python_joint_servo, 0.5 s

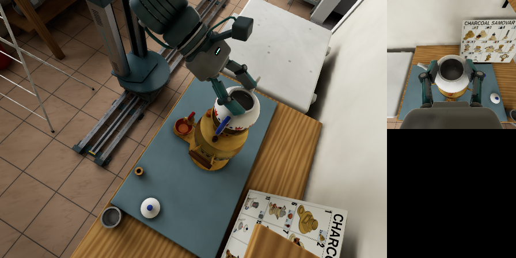R joints 48 105 172 173 44 -66 127, 767 -571 386, 85 1 -53, 2 -100 0, 61. Torso joints 658. Camera 746 -832 718, -10 39 -91, 88 47 11
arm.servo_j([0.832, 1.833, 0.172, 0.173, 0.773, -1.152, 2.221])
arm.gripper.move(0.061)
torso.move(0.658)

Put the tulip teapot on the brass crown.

arm.servo_j([0.831, 1.810, 0.169, 0.170, 0.777, -1.133, 2.208])
arm.gripper.move(0.047)
